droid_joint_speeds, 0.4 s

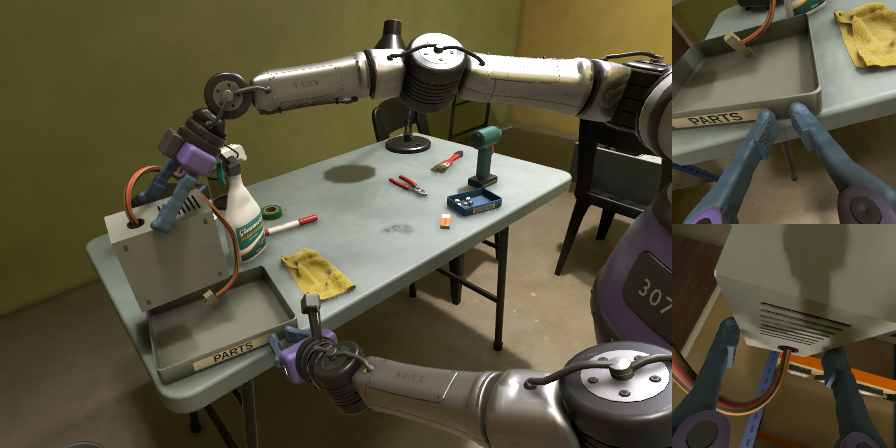R joints 102 13 -123 25 -47 46 156, 827 -243 262, 65 23 -73, -42 90 -9, 85. L joints 68 -9 -106 34 7 13 -105, 658 -179 21, 46 -80 -37, -87 -50 0, 14. Torso joints 163. Camera 582 389 548, -5 -88 -48, -99 9 -7

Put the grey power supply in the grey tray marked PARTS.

[0.00, 0.09, -0.07, 0.32, -0.06, -0.21, 0.18, 0.24, 0.00, 0.00, 0.00, 0.00, 0.00, 0.00, 0.00, 0.86, 0.000]
